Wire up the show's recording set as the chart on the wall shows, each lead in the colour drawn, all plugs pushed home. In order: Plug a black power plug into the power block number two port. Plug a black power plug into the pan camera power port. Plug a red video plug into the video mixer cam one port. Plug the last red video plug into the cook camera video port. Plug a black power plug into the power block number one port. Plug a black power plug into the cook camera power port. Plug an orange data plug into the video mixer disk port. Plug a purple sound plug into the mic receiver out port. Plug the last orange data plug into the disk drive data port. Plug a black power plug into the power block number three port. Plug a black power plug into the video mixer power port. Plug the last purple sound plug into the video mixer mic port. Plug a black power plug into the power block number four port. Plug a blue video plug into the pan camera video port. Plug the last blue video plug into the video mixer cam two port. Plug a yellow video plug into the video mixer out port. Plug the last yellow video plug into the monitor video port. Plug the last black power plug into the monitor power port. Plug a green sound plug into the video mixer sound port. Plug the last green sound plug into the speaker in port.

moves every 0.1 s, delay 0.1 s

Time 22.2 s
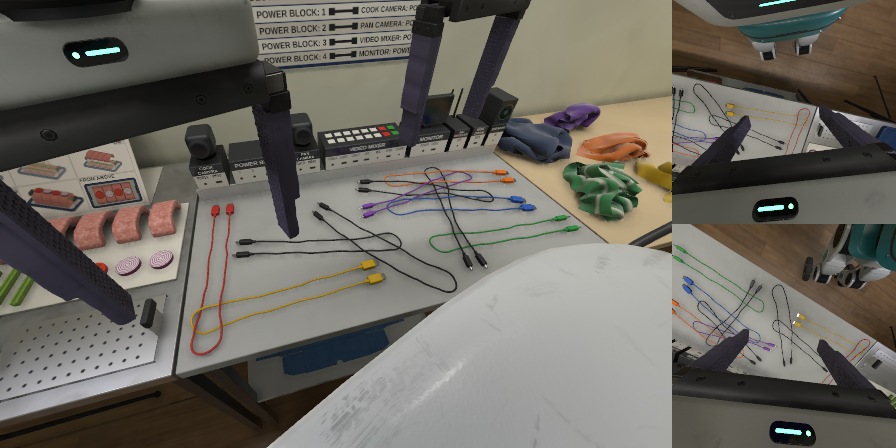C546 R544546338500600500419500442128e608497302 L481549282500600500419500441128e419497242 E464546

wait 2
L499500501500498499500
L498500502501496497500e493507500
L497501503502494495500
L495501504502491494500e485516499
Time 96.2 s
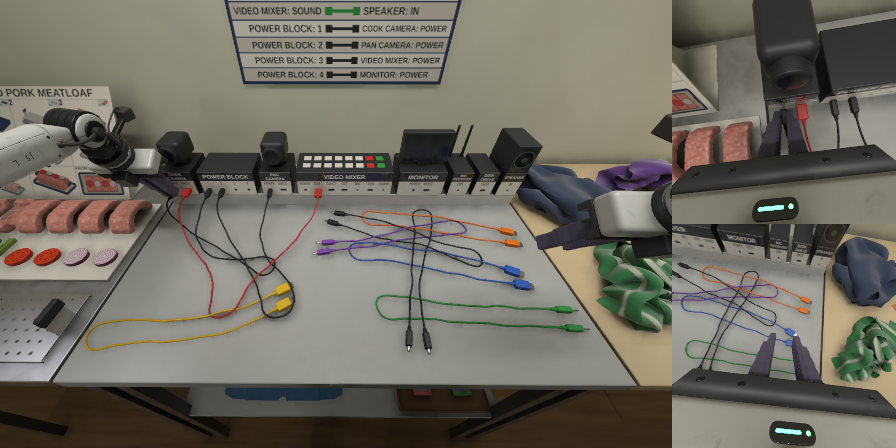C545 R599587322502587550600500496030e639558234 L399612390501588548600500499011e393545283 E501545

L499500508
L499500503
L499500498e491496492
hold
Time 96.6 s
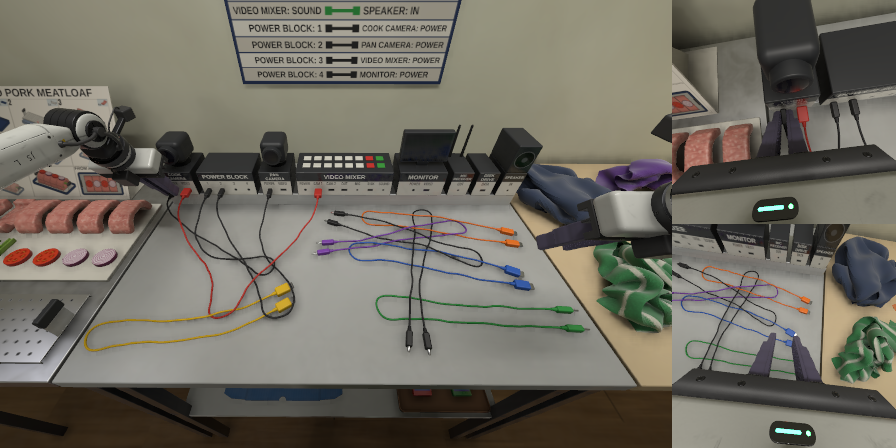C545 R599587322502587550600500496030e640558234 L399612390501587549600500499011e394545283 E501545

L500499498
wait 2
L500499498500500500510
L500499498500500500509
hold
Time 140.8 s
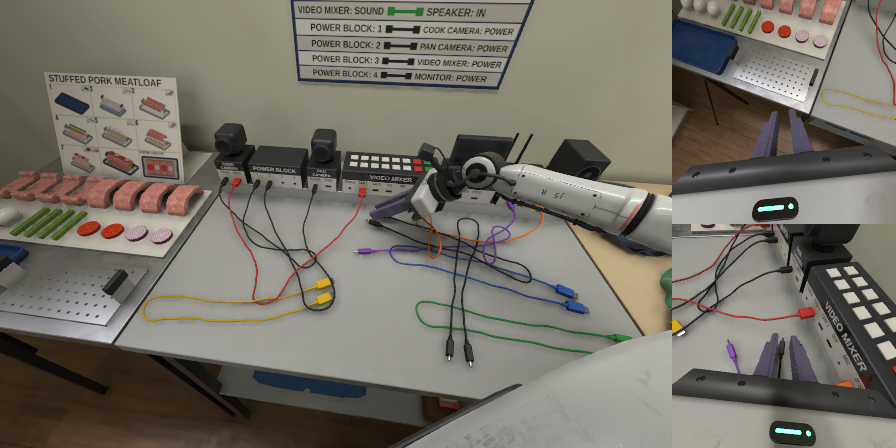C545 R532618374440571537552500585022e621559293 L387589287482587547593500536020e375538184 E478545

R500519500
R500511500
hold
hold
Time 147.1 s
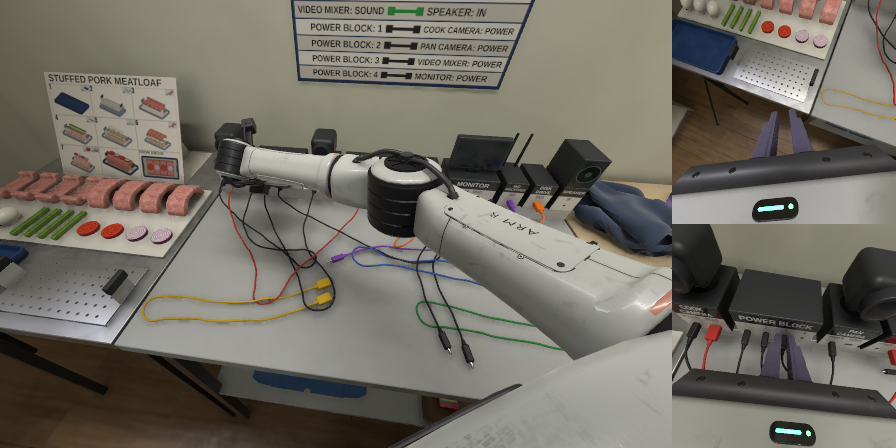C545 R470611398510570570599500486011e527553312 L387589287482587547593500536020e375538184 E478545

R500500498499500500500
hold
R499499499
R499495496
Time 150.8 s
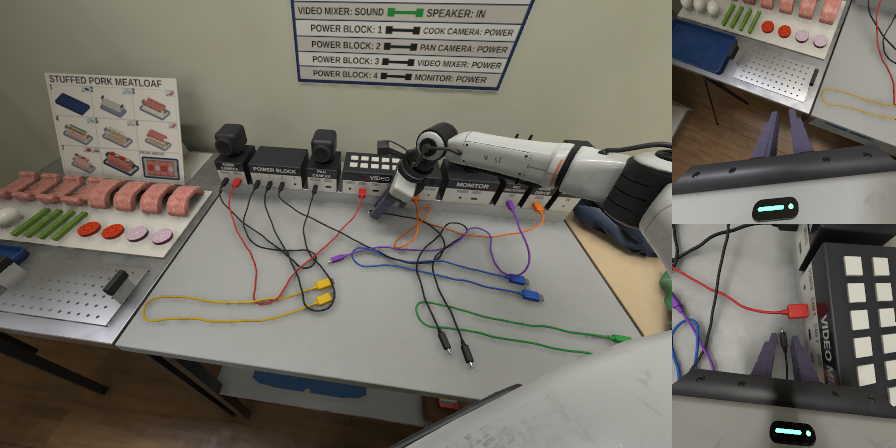C545 R535626384469591527537486592026e604551310 L387589287482587547593500536020e375538184 E478545

R500499500500500500474
hold
hold
hold
hold
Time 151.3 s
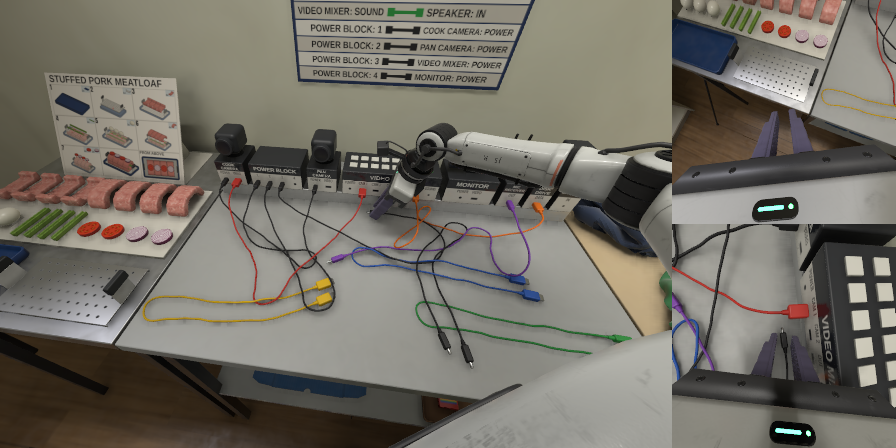C545 R534626384469591527537486592022e604551310 L387589287482587547593500536020e375538184 E478545

hold
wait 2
R503493499
R505483498500501500500
R504472497500504500500
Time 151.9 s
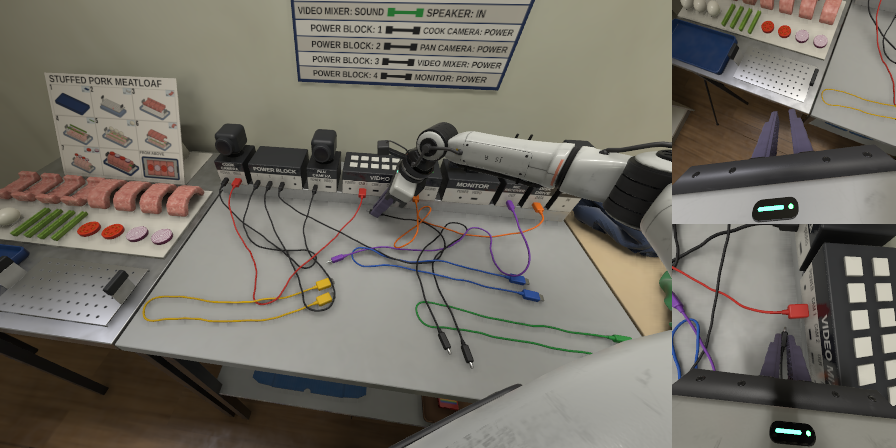C545 R535625384469591527537486592011e605550310 L387589287482587547593500536020e375538184 E478545

R502467496499510500500
R493471496497521501500
R485478497497531502500
R479482497497537502500
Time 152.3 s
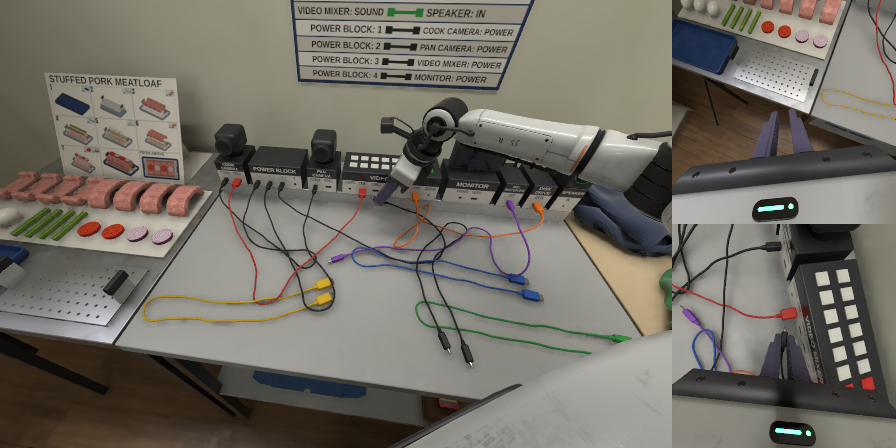C545 R535612383473591530553488584011e606546309 L387589287482587547593500536020e375538184 E478545

R477484496497539503500
R476488496498540504500e471493515
R475492495498540504500
R475495495499539504500
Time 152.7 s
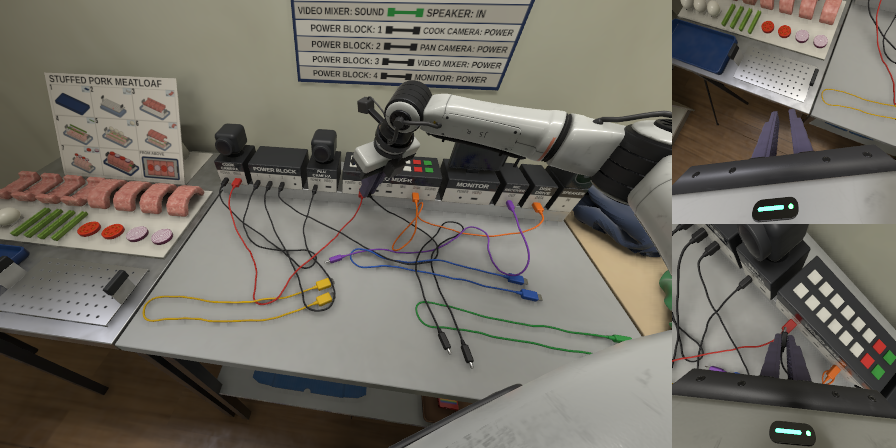C545 R525605381489592538591494542011e597543315 L387589287482587547593500536020e375538184 E478545

R477500497500537504500
R484508503500527503500
R491516508500515502500
R497517510500507501500
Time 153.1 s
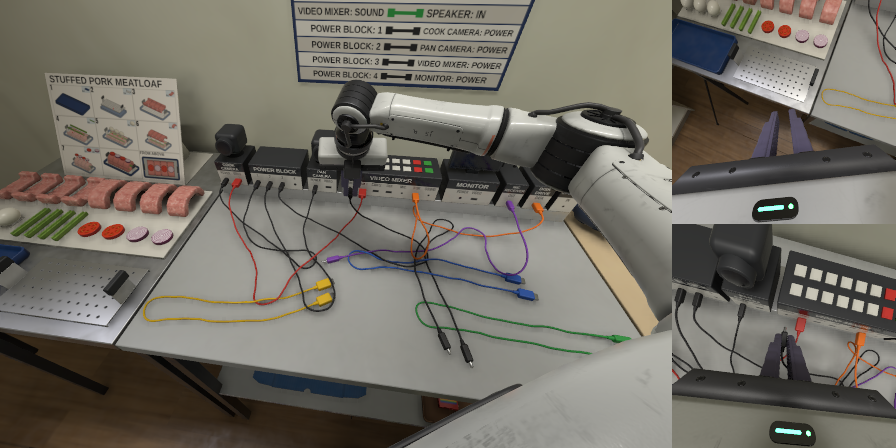C545 R516606381504592539600499491011e581544321 L387589287482587547593500536020e375538184 E478545

R500514509
R501508506
hold
hold
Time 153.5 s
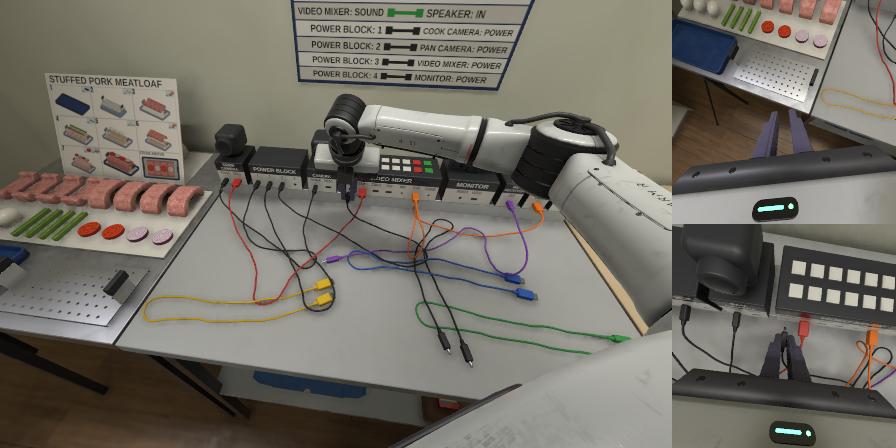C545 R515612384506592538599500485011e577547321 L387589287482587547593500536020e375538184 E478545

hold
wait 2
R501501506
R502502511
R501502511
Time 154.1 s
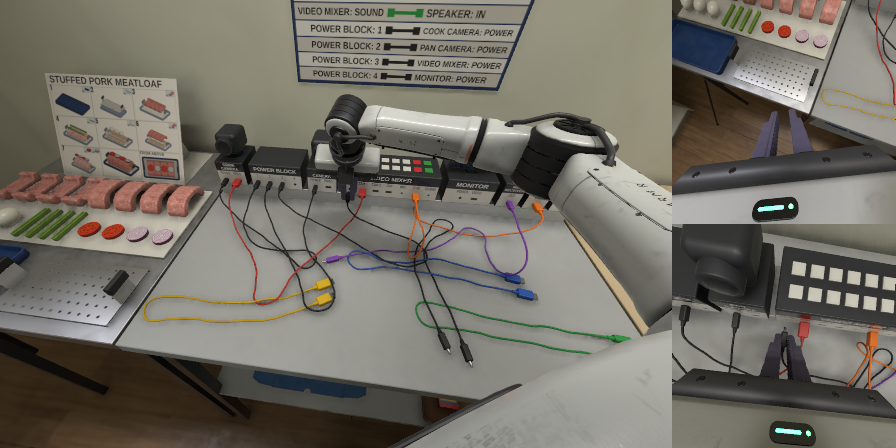C545 R516612385506592539599500485011e577547321 L387589287482587547593500536020e375538184 E478545

R501501509
R501500508
R501500510
R501499512
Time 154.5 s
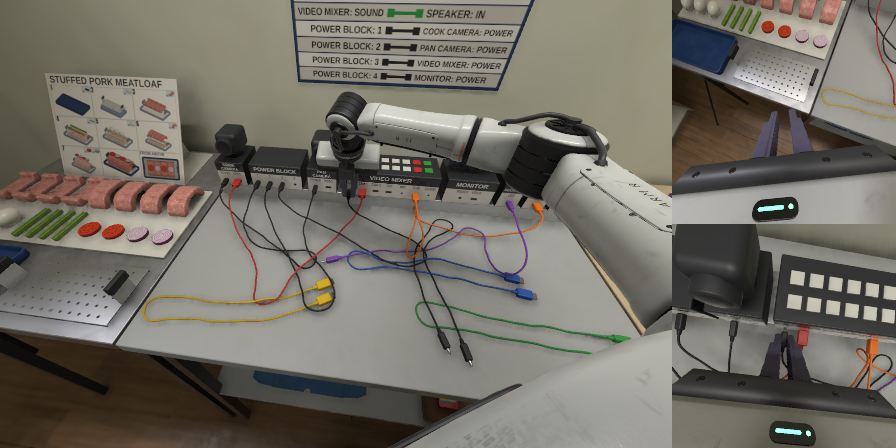C545 R516612389506592538599499485011e574547322 L387589287482587547593500536020e375538184 E478545

R501500513
R501500513
R501500508
R500500503
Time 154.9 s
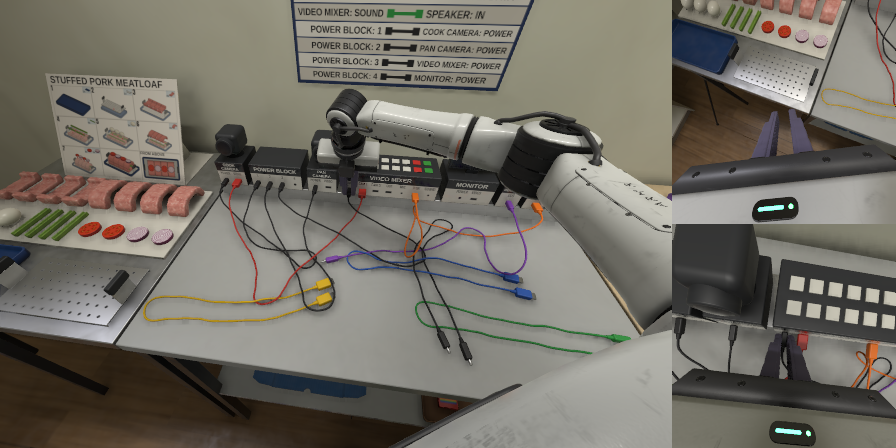C545 R516612391506593537599499485011e573547322 L387589287482586547593500536020e375538185 E478545

R500499499
R499499498
R499499498
hold
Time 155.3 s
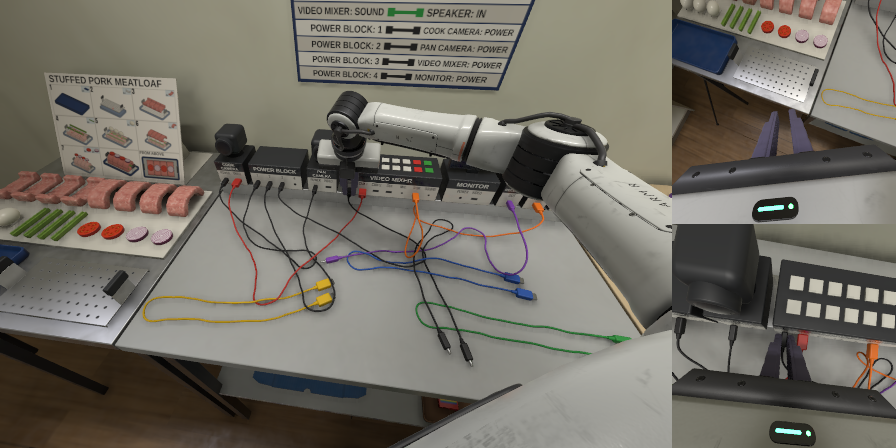C545 R516612390506592539599500485011e574547321 L387589287482587547593500536020e375538184 E478545

hold
R499499498500499500510
R499499498500499500509
hold
hold
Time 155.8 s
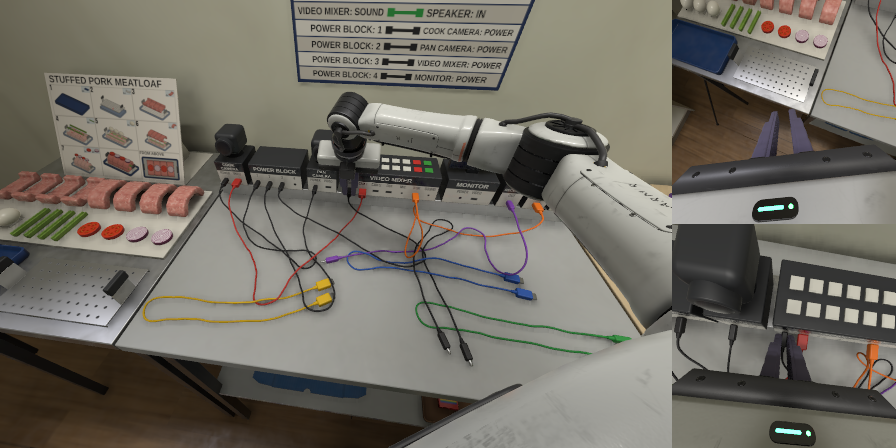C545 R516612390506592539599500486019e575547321 L387589287482587547593500536020e375538184 E478545

hold
hold
R500497498
R500491493
R498483487500499500500
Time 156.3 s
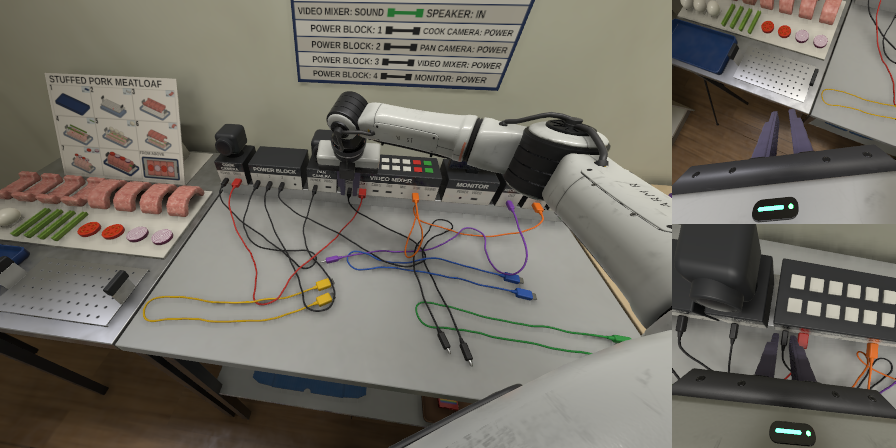C545 R516612389506592539599500486020e575547321 L387589287482587547593500536020e375538184 E478545

R497477482500497500500
R495479482500490500503
R493488486499478500500
R492497489499468500500
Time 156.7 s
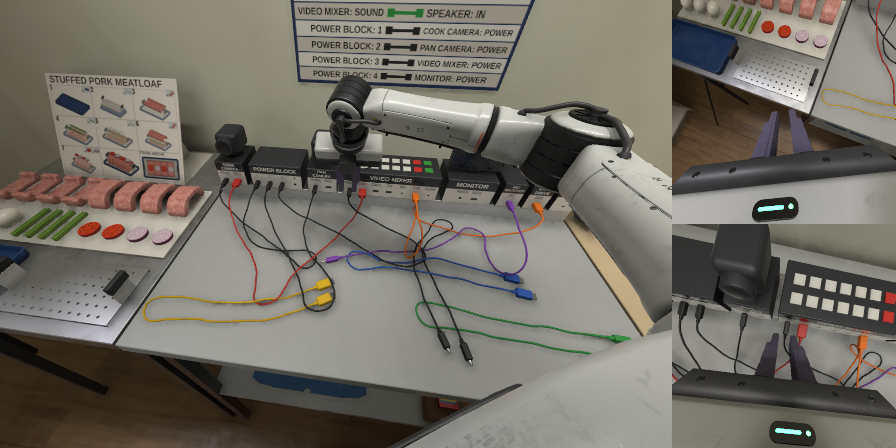C545 R515603383502592540600500493020e580543321 L387589287482587547593500536020e375538184 E478545

R491501491499463500500
R490502491500461500500
R490502490500460500500e516499495
R491501490500460500500
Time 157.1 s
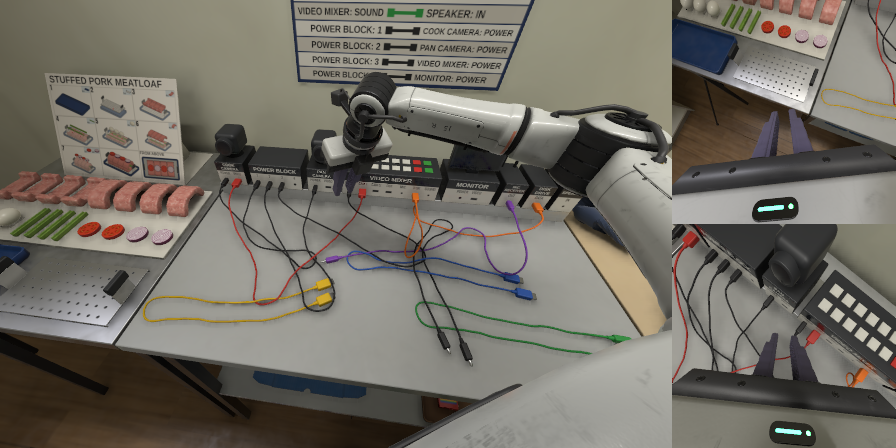C545 R511603378482592535589500545023e588544319 L387589287482587547593500536020e375538184 E478545

R491501491500461500500
R491502490500460500500
R493502489500460500500
R493502488500460500500
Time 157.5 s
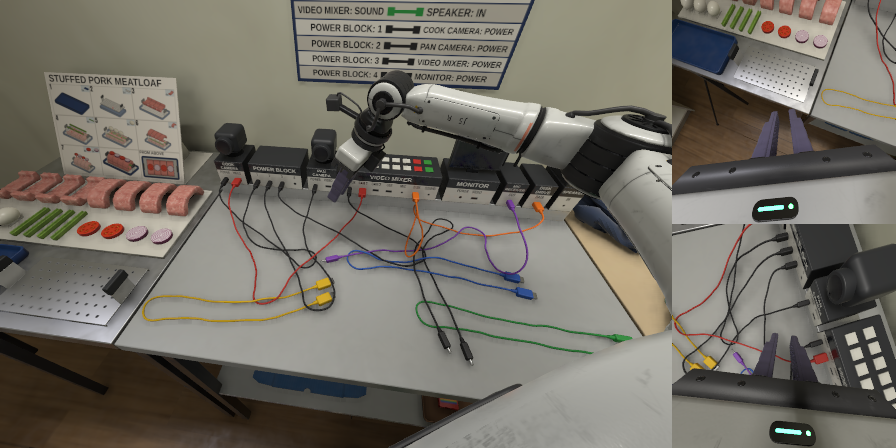C545 R507603374466592519548500588023e591544318 L387589287482587547593500536020e375538184 E478545

R493502488500460500500
R495502490500465500500
R497501492500474500500
R498501495500484500500
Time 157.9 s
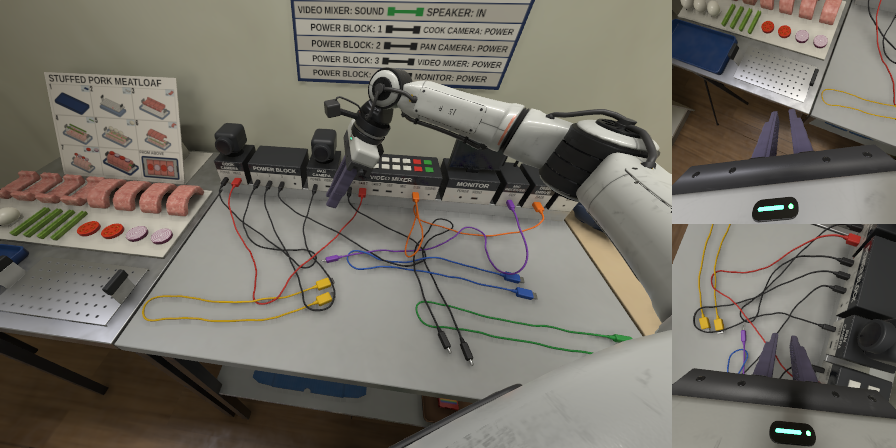C545 R504603370461592499498500600023e585546319 L387589287482587547593500536020e375538184 E478545

R499500498500493500500
hold
hold
hold
hold
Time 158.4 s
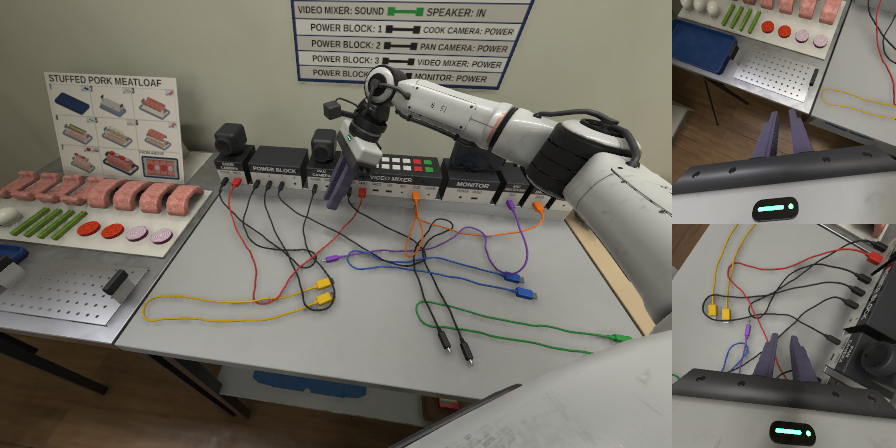C545 R503604368462592491478500598023e582546320 L387589287482587547593500536020e375538184 E478545

R503502489
R507504476
R511507461
R512509453
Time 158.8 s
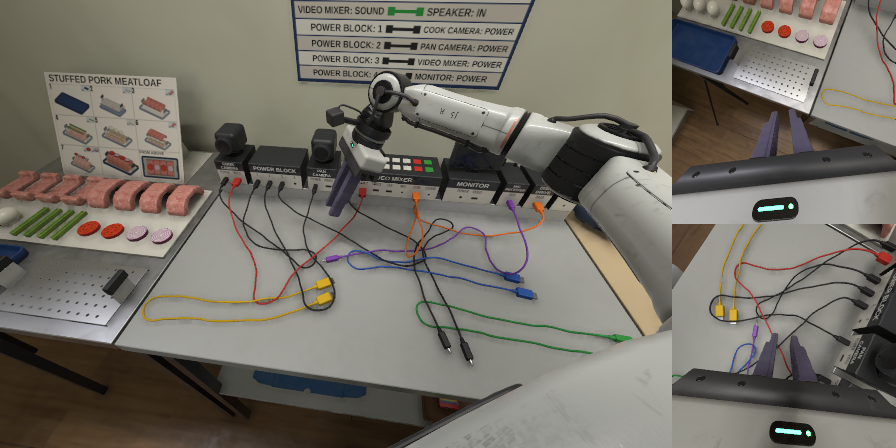C545 R505605361462592492478500598023e587547319 L387589287482587547593500536020e375538184 E478545

R509509461
R506509476
R502506489
hold
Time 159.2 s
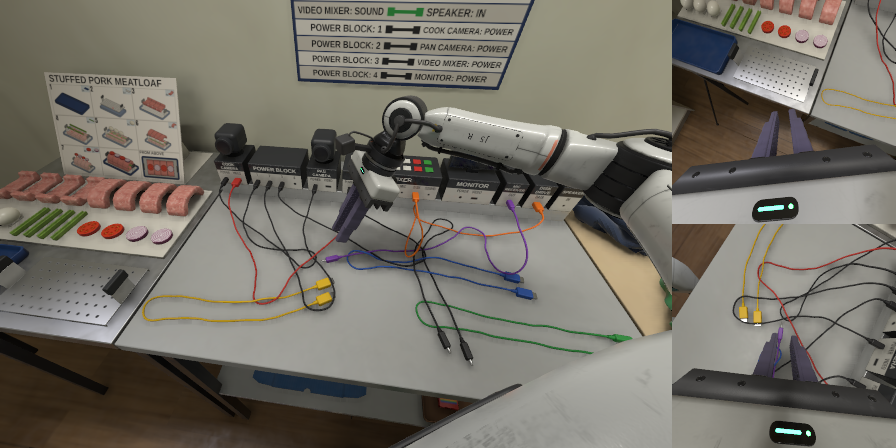C545 R509609346462592492478499598023e599549314 L387589287482587547593500536020e375538184 E478545

R500500500
hold
hold
R493501497501499497500
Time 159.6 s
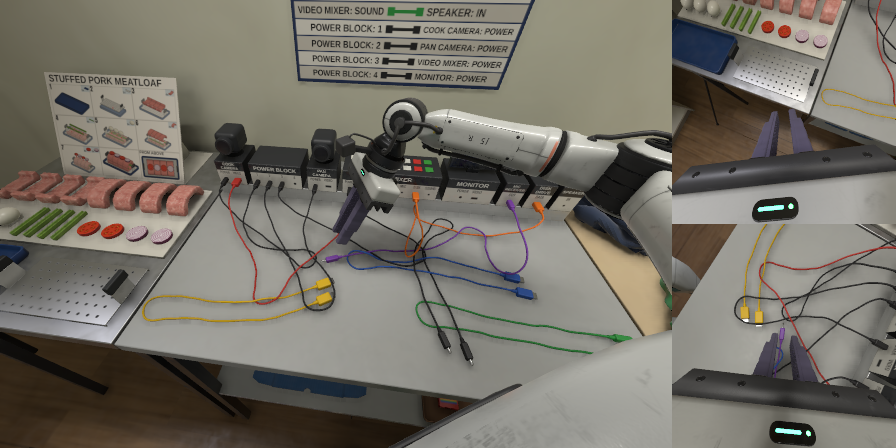C545 R509609346462592491478500598023e599549313 L387589287482587547593500536020e375538184 E478545

R487505494502499494500
R489514495
R496524498
R501528500
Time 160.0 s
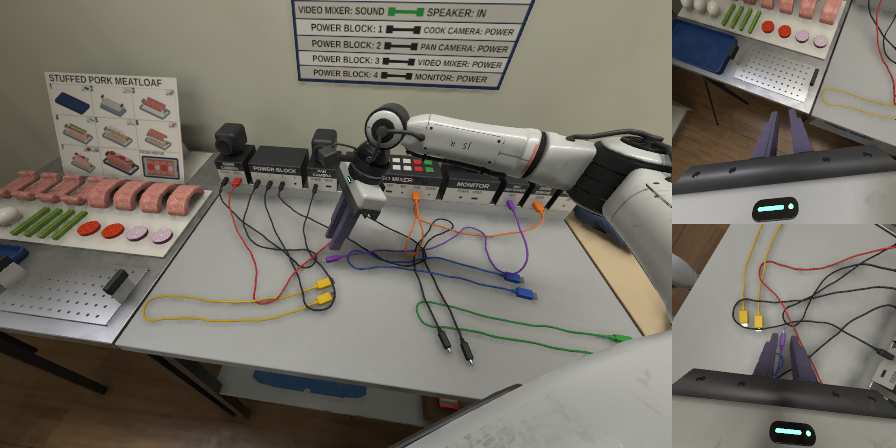C545 R505613345467594493477500597023e595549316 L387589287482587547593500536020e376538184 E478545

R501527501500500500500
R500524500
R500519500
R500511500
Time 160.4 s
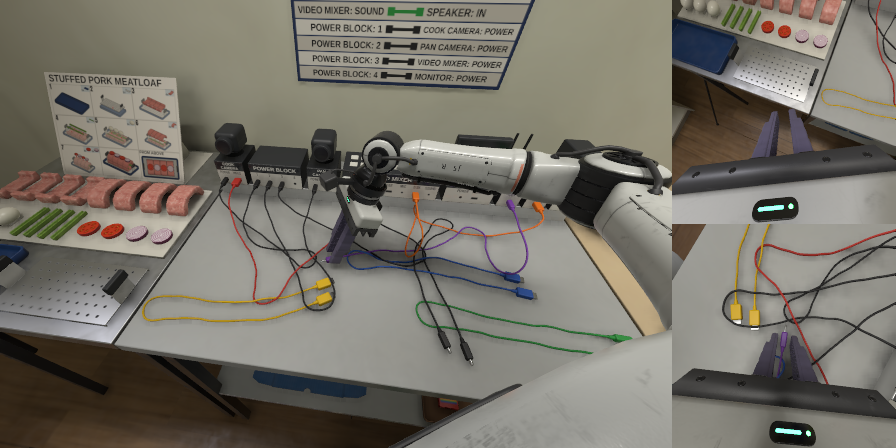C545 R505624344467594492477500597023e594554315 L387589287482587547593500536020e375538184 E478545

hold
hold
R500499500500500500477
hold
hold
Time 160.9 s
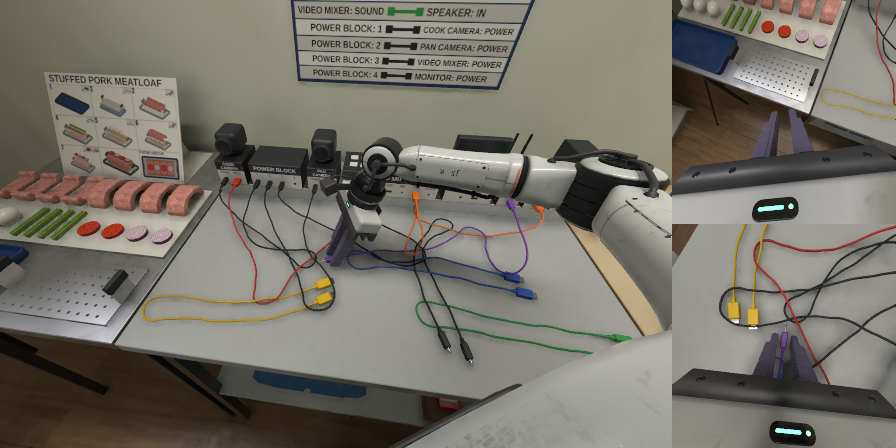C545 R505626345467594492477500597023e593555315 L387589287482587547593500536020e375538184 E478545

hold
hold
hold
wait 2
R502492500e502493501
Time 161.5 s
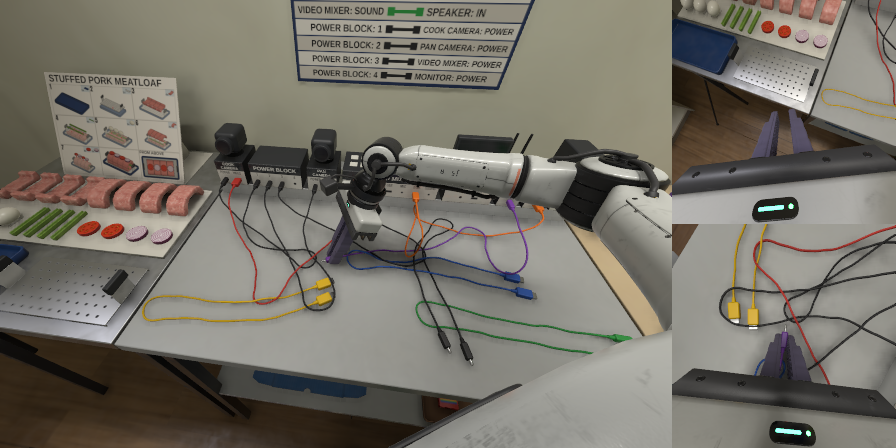C545 R505626345467594492477500597011e593555315 L387589287482587547593500536020e375538184 E478545

R505482501
R506473503500503500500
R506471504500509500500
R502477506500520501500
